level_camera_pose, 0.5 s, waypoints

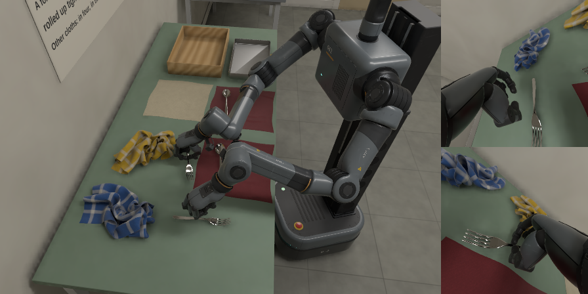R -116 923 800, 0 100 0, -99 0 16, 0, tips 17 36 107, 24 52 109, 6 45 66, -13 42 58. L -54 875 545, -1 100 0, 94 1 35, 8, tips 17 -29 107, 25 -63 108, 6 -44 75, -13 -40 67. Base. Camera 963, 1 73 68, 100 -1 0
R471731450500600500401500516000t500500500i500500500m500500500r500500500 L486719386499600500594501535008t500500500i500500500m500500500r500500500 B500500500

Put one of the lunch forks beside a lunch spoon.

R472730452500600500401500517001t501504498i500497498m500500501 L486719386499600500593501535008
